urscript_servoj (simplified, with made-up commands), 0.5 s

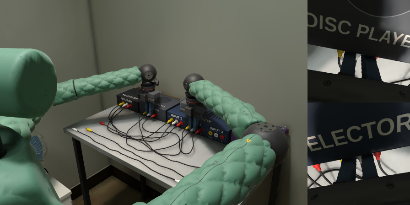R joints 91 1 -90 69 -89 90 -120, 843 241 817, 0 0 -100, 14 -99 0, 11. L joints 77 63 -71 94 84 -97 38, 804 501 818, 0 0 -100, 14 -99 0, 11. Torso joints 474. Base. Camera 17 -521 1431, 57 72 -40, 77 -64 -5
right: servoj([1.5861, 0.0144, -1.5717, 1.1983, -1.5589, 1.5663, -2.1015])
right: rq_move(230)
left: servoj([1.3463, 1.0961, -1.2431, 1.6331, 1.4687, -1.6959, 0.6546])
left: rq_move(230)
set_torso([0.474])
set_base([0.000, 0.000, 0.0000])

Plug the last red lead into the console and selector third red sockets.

right: servoj([1.5919, 0.0210, -1.5701, 1.2139, -1.5601, 1.5672, -2.0933])
right: rq_move(195)
left: servoj([1.3505, 1.1004, -1.2388, 1.6432, 1.4733, -1.7033, 0.6604])
left: rq_move(195)
set_base([0.000, 0.000, 0.0002])
